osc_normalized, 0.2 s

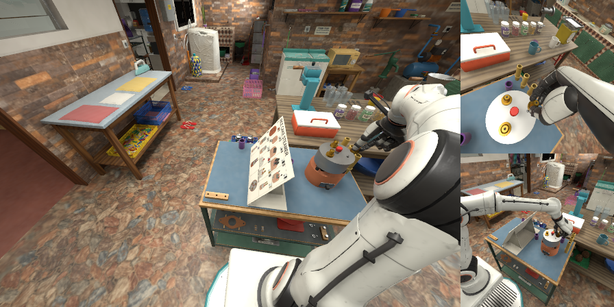R 594 -336 271, 11 22 -97, 50 -86 -14, 10, tips 21 51 175, 35 81 178, 9 83 176, -14 61 80, -31 59 72. Base. Camera 22 166 730, 70 9 -70, 13 -99 0

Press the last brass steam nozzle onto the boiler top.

[-0.002, 0.045, -0.069, 0.000, 0.000, 0.000, 0.99, 0.000, 0.000, 0.000, 0.000, 0.000, 0.000, 0.000, 0.000, 0.000, 0.000, 0.000, 0.000, 0.000, 0.000, 0.000, 0.000, 0.000, 0.000]
